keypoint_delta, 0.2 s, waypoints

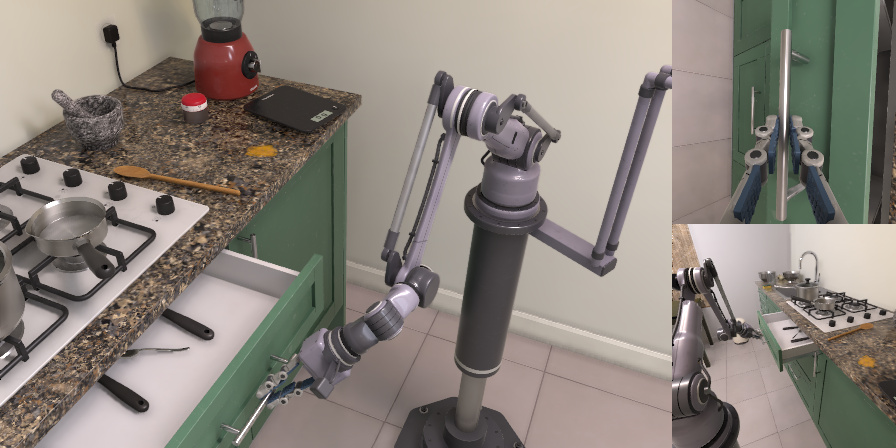R -109 886 719, -76 65 -6, -64 -72 29, 11. Camera 929, 0 60 80, 100 0 0

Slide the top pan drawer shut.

R454500521493492503507508497
